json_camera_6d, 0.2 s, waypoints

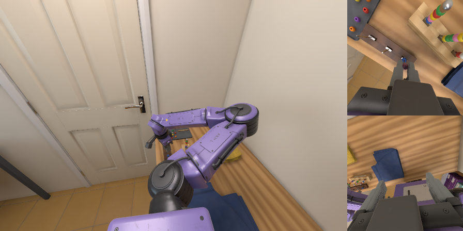R 299 123 66, 0 84 55, 10 54 -83, 94. L -35 191 672, 19 75 64, 58 44 -69, 14. Base. Head 84 33. Camera 635, 0 -84 -55
{"right": {"position": [0.299, 0.123, 0.066], "rotation": [0.994, -0.056, 0.088, 0.105, 0.543, -0.833], "gripper": 0.094}, "left": {"position": [-0.035, 0.191, 0.672], "rotation": [0.796, -0.495, 0.348, 0.575, 0.442, -0.688], "gripper": 0.014}, "base": [0.000, 0.000, 0.000], "head": [1.466, 0.577]}

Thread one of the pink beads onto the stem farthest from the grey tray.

{"right": {"position": [0.299, 0.122, 0.066], "rotation": [0.994, -0.056, 0.088, 0.105, 0.543, -0.833], "gripper": 0.094}, "left": {"position": [-0.035, 0.226, 0.694], "rotation": [0.796, -0.495, 0.348, 0.575, 0.443, -0.687], "gripper": 0.011}, "base": [0.000, 0.000, 0.000], "head": [1.465, 0.577]}
